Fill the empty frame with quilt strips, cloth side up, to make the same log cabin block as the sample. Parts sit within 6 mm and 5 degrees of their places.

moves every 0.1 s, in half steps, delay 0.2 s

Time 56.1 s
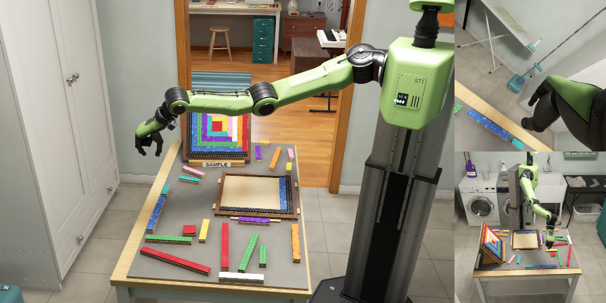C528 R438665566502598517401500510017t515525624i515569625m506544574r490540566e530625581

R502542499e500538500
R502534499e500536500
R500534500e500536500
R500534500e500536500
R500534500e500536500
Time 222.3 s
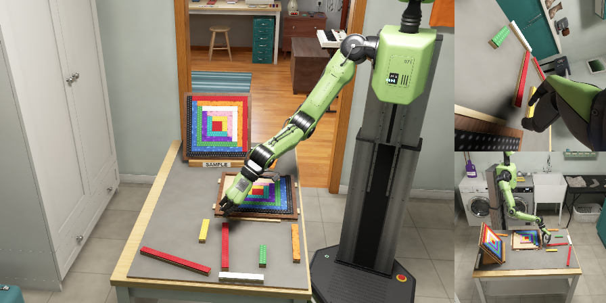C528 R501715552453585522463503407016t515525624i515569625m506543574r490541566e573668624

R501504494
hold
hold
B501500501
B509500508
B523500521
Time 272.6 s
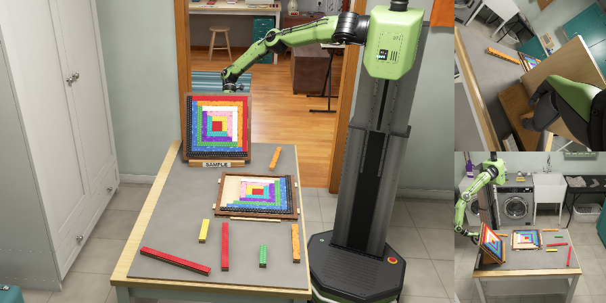C528 R502700713471593477534488407017t515524624i515570626m506543574r490540566e557613729

R404446489506544501500
R429458487501534502500
R455472489499520503500
R478486495499510503500
hold
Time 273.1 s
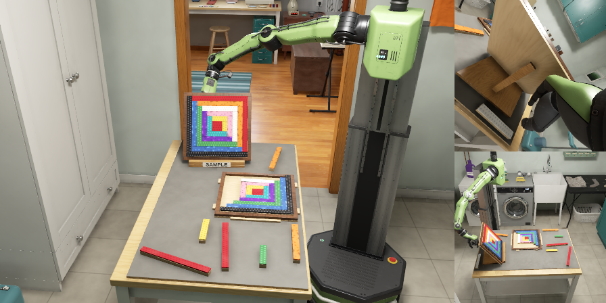C528 R476686714467594497495495400017t515524624i515570626m506543574r490540566e550608722

hold
hold
hold
hold
R501500497
hold
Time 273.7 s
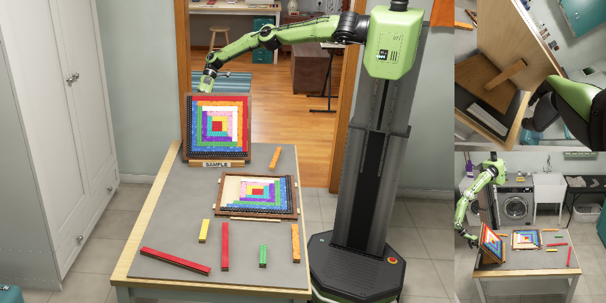C528 R473684714466594498490494401017t515524624i515570626m506543574r490540566e549607721

hold
hold
R500504500
R500514500e500514500
R500526500e500526500
R500538500e500538500
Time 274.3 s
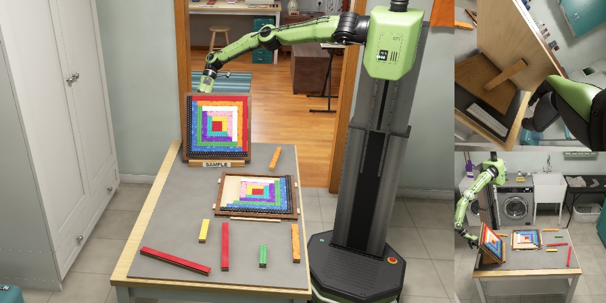C528 R473685713466594498490494401017t515524624i515570626m506543574r490540566e549607721

R500550500e501546502
R500558500e504550502
R500550500e501546502
R499544498e500544500
R497544499e500544500
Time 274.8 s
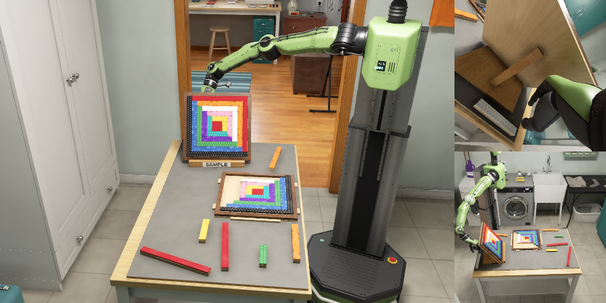C528 R473698713466594498490495401017t515524624i515570626m506543574r490540566e550618722

R498544501e500544500
R498544501e500544500
R498544501e500544500
R500542500e500542500
R500534500e499540498
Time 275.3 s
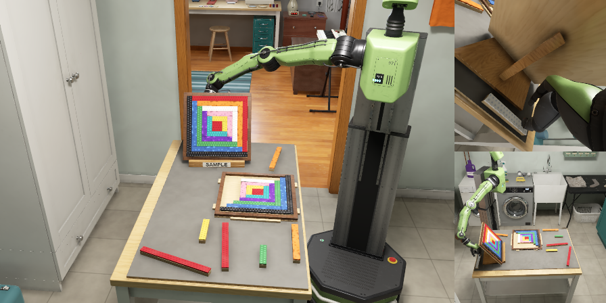C528 R473710713466594498490495401017t515524624i515570626m506543574r490540566e550631722

R497520499e499528498
hold
R502500499
hold
hold
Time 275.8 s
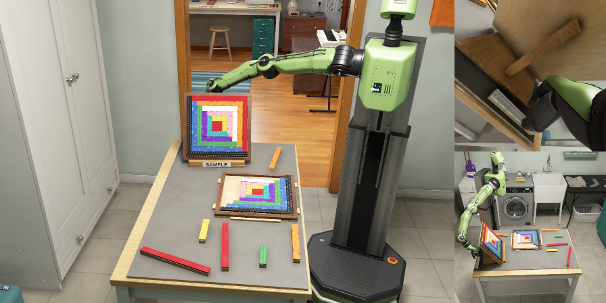C528 R472716713466594498490494401017t515524624i515570626m506543574r490540566e549639721

hold
R503516501506500501500
R506532498509502503500
R506534498509500506500
R504528499506500508500
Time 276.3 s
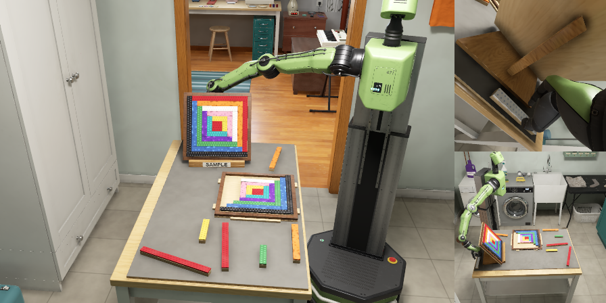C528 R473718713466594500490497401017t515524624i515570626m506543574r490540566e549639721

R502522499503500508500
R502518499502500506500
hold
hold
hold
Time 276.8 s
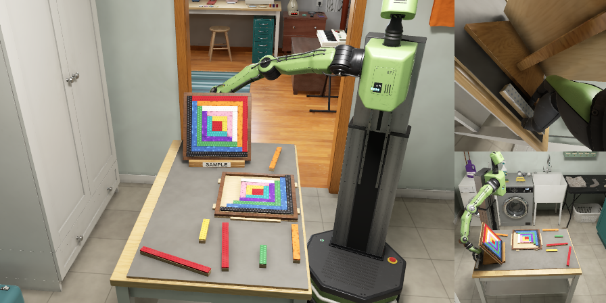C528 R473725713460592504490500400017t515524624i515570626m506543574r490540566e551641723

Rt501506500i500494500
hold
Rt500505500i500494500
Rt500505500i500493500
Ri500497500
Rt500504499i500495498
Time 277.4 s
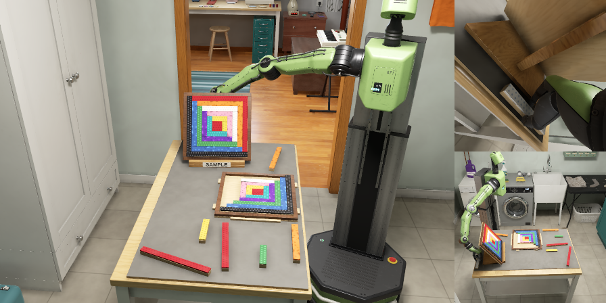C528 R473725713460592504490500400010t515529625i516565626m506543574r490540566e551641723

Rt501510497i502489496m500500498r500500498
Rt502516495i503483494m500500497r500500497
Rt502518494i503483494
Ri502482494m500500497r500500497
Rm500500497r500500497
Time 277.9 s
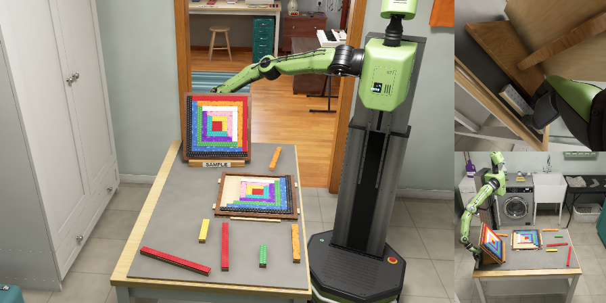C528 R473725713460592504490500400007t515531624i516562625m506544572r490541564e551641723

Rm500500497
Ri503482494m500500497r500500497
R500496500
R502482499m500500497r500501497e500484500
R502464499e500466500
R502452499m500500497r500501498e500456500
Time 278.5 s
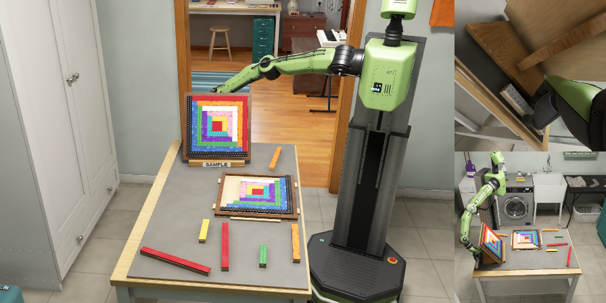C528 R473725713460592504490500400007t515531624i515562626m506544568r490541559e551641723

R502448499e499454498
R502448499e499454498
R503454501m500501498r500501499e500456500
R503464501e504462502
R503482501e504478502
